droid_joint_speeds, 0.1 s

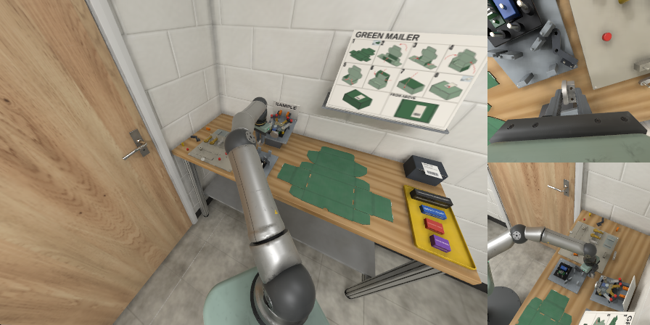R joints -3 63 -54 54 43 72 27, 704 -250 62, 7 -14 -99, 91 42 1, 25. Torso joints 480. Base. Head -21 44. Camera 10 120 627, 67 -26 -69, -36 -93 0

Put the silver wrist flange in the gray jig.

[-0.62, -0.52, -0.31, 1.07, 0.03, -0.12, 1.03, 1.00, -0.001, 0.000, 0.000, 0.00, 0.00, 0.00]
